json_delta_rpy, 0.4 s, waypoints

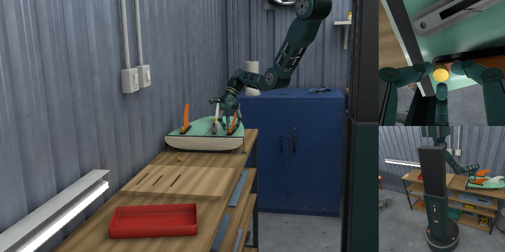R 434 -298 119, 0 -1 -100, -71 -70 0, 32, tips 0 -25 152, 21 12 152, -21 12 152. Base. Camera 202 1680 587, 21 -95 -22, -98 -20 -4

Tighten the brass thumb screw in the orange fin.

{"arm": {"position": {"x": 0.6, "y": 0.0, "z": 0.2}, "rotation": {"roll": -1.3, "pitch": 0.7, "yaw": 51.5}, "thumb": {"thumb_x": 0.0, "thumb_y": 0.9, "thumb_z": 0.1}, "index": {"index_x": -0.3, "index_y": -0.3, "index_z": 0.2}, "middle": {"middle_x": 0.6, "middle_y": -0.1, "middle_z": -0.1}}}
